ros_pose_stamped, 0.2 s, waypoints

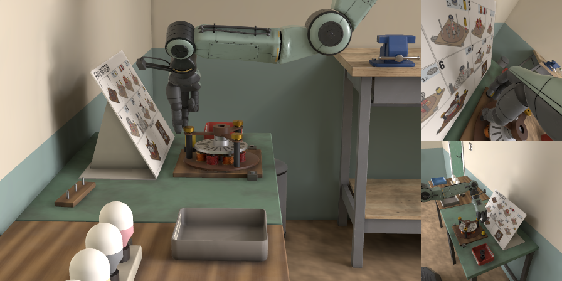R 676 -105 106, -1 0 -100, -1 -100 0, 34, tips 20 30 148, 30 82 150, 8 83 150, -14 49 80. Base. Camera 529 1663 511, 4 -97 -25, -100 -4 -1
pose: {position: {x: 0.6764, y: -0.1046, z: 0.1060}, orientation: {x: -1.000, y: 0.004, z: 0.003, w: 0.002}}
gripper: {position: 0.0337}
thumb: {thumb_x: 0.0200, thumb_y: 0.0297, thumb_z: 0.1483}
index: {index_x: 0.0304, index_y: 0.0824, index_z: 0.1497}
middle: {middle_x: 0.0081, middle_y: 0.0828, middle_z: 0.1497}
ring: {ring_x: -0.0137, ring_y: 0.0487, ring_z: 0.0799}
base: {forward: 0.0000, left: 0.0000, turn_left: 0.000}

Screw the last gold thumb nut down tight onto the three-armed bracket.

pose: {position: {x: 0.6752, y: -0.1043, z: 0.1071}, orientation: {x: -1.000, y: 0.004, z: 0.000, w: 0.001}}
gripper: {position: 0.0333}
thumb: {thumb_x: 0.0199, thumb_y: 0.0296, thumb_z: 0.1484}
index: {index_x: 0.0308, index_y: 0.0822, index_z: 0.1499}
middle: {middle_x: 0.0081, middle_y: 0.0829, middle_z: 0.1497}
ring: {ring_x: -0.0137, ring_y: 0.0487, ring_z: 0.0800}
base: {forward: -0.0002, left: 0.0000, turn_left: 0.000}
